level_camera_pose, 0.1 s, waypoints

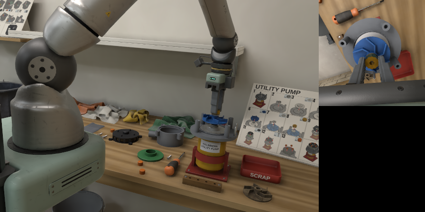R 205 222 868, 0 100 1, 59 0 81, 24. Base. Camera 448, 2 25 97, 100 -7 0
R551556467500600501559500581024 B500500500

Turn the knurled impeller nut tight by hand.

R551556467500600500591500541000
